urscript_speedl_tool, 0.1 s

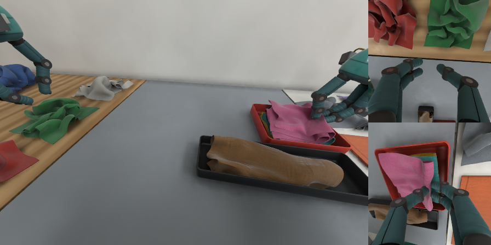R 338 184 266, -21 98 4, 96 21 -18, 0, tips 0 -9 146, 12 9 147, -12 7 146. L -306 115 246, 0 100 -1, 17 1 99, 27, tips 0 23 146, 12 -22 146, -12 -21 146. Base. Head 12 38. Camera 248, 0 62 79, 100 0 0

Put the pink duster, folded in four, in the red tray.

speedl(in_tool([0.000, 0.000, 0.000, -0.05, -0.03, 0.01]), a=5) # right
rq_move(255) # right
set_thumb([0.000, -0.032, 0.014]) # right
set_index([0.000, 0.033, 0.015]) # right
set_middle([0.000, 0.033, 0.010]) # right
speedl(in_tool([0.000, 0.000, 0.000, 0.00, 0.00, 0.00]), a=5) # left
rq_move(199) # left
set_thumb([0.000, 0.000, 0.000]) # left
set_index([0.000, 0.000, 0.000]) # left
set_middle([0.000, 0.000, 0.000]) # left
set_base([0.000, 0.000, 0.00])
set_head([0.00, 0.00])
